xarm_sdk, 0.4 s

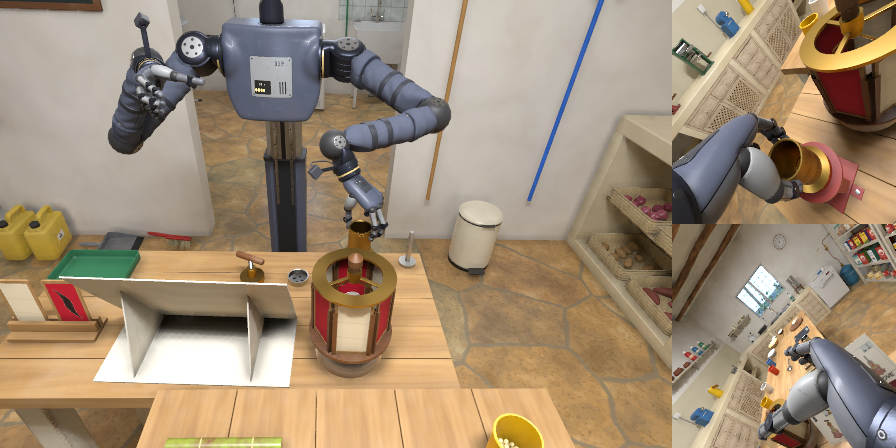R 515 -126 529, 41 91 -9, 91 -41 -2, 96, tips 15 -12 123, 21 106 124, 4 106 125, -13 107 122, -28 104 102. L 525 271 195, 0 -1 -100, -56 -83 1, 56, tips 15 -10 124, 24 -81 125, 6 -82 125, -10 -40 66, -21 -39 60. Camera 1346 200 787, -82 1 -57, -2 100 3
right.set_servo_cartesian([514.9, -126.3, 528.9, -167.3, -84.6, 53.1])
right.set_gripper_position(850)
right.move_thumb(14.9, -12.0, 123.1)
right.move_index(21.1, 105.6, 124.2)
right.move_middle(3.9, 106.3, 125.3)
right.move_ring(-12.6, 106.7, 121.6)
right.move_little(-28.1, 104.3, 102.2)
left.set_servo_cartesian([525.0, 271.4, 195.2, 179.6, -0.6, -34.2])
left.set_gripper_position(499)
left.move_thumb(15.0, -10.0, 124.4)
left.move_index(23.5, -81.0, 125.4)
left.move_middle(6.2, -81.6, 125.1)
left.move_ring(-9.6, -40.3, 66.0)
left.move_little(-21.4, -38.8, 59.8)

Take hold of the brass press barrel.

right.set_servo_cartesian([514.7, -125.9, 528.9, -167.6, -84.6, 53.3])
left.set_servo_cartesian([525.3, 271.3, 195.2, 179.6, -0.3, -33.1])
left.set_gripper_position(339)
left.move_thumb(16.4, -27.8, 123.0)
left.move_index(22.7, -75.0, 125.5)
left.move_middle(6.2, -76.1, 124.2)
left.move_ring(-9.6, -40.3, 63.5)
left.move_little(-20.5, -39.4, 56.3)
